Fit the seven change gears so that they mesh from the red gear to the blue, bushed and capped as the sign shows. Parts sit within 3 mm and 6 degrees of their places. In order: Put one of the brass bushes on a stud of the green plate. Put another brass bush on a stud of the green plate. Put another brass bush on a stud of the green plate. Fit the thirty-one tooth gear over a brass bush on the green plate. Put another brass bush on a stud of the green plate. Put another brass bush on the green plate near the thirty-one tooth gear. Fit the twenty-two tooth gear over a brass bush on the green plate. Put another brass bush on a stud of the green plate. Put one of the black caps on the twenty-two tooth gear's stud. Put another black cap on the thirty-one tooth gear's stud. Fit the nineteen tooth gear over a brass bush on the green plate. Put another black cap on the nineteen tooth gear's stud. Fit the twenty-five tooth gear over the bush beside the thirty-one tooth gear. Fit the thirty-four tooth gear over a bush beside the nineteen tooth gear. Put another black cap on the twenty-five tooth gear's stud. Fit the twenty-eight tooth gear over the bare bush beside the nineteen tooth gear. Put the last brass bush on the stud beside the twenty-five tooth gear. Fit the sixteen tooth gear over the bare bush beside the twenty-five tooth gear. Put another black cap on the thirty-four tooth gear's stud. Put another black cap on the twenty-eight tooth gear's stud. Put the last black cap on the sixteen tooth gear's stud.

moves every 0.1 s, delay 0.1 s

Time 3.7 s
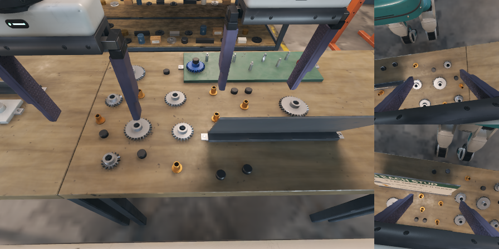C554 R533563314500600500400500500128e600507282 L460562295500600500400500499128e389511278

hold
B500500497
B501500488
B502500477
B503500466
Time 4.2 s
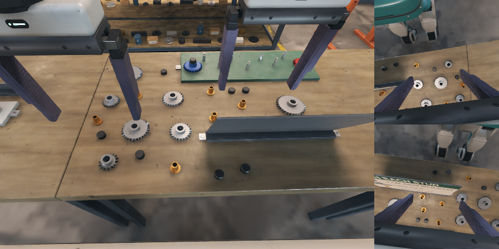C554 R533563314500600500400500500128e600507282 L460562295500600500400500499128e389511278

R501500500 B503500456
L501500500 B504500446
B504500439
R501500500 L501500501 B505499433
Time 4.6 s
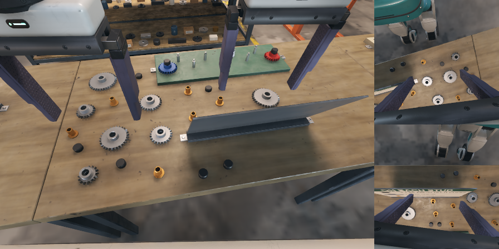C554 R533563314500600500400500500128e600507282 L460562295500600500400500499128e389511278

B505499428
B505500425
B505500424
B506500425
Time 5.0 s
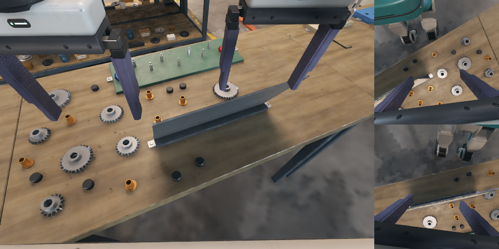C554 R534563314500600500400500500128e598507285 L460562295500600500400500499128e387511274

B506500427
B505499431
B504499437
B504500444
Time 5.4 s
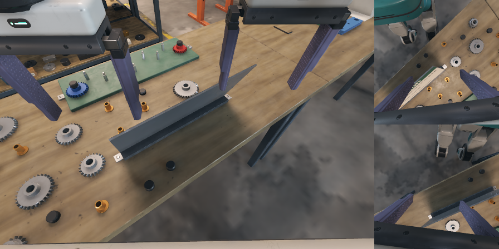C554 R534563314500600500400500500128e600507282 L460562295500600500400500499128e389511278

B504500453
B503500463
B502500473
L499500499 B501500484
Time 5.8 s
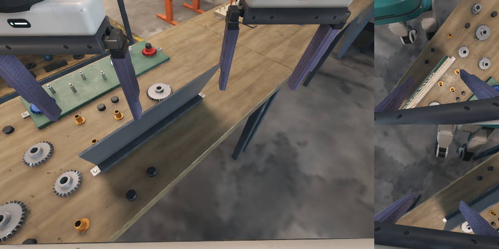C554 R534563314500600500400500500128e600507283 L460562295500600500400500499128e388511277

R498500500 B500500496
B502500508
B505500520
B509500531
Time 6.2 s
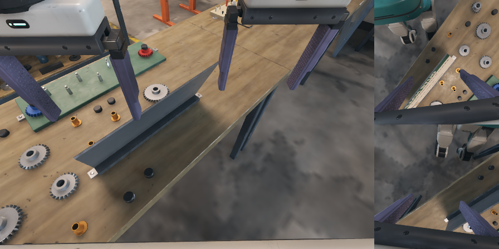C554 R533563314500600500400500500128e600507282 L460562295500600500400500499128e389512278

L499500500 B512500542
R499500501 B514501552
L499500500 B516501560
B517501566
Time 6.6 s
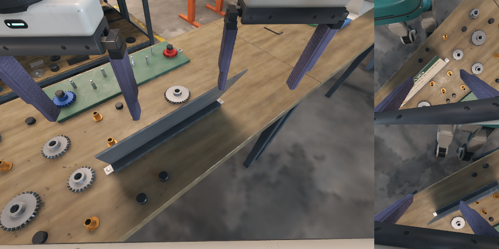C554 R533563315500600500400500500128e600507282 L460562295500600500400500499128e389511278

B519501571
B520502574
R499500500 B520502575
B519501574
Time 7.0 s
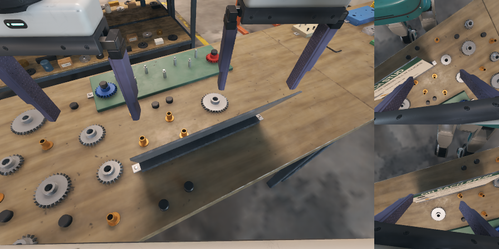C554 R533563315500600500400500500128e600507282 L460562295500600500400500499128e388511277

B519501571
B518501566
B516501560
B513501552
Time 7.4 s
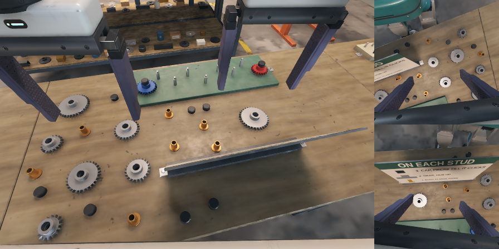C554 R533563314500600500400500500128e600507282 L460562295501600500400501499128e389512277

B511501542
R501500499 B509500531
B505500520
L501500500
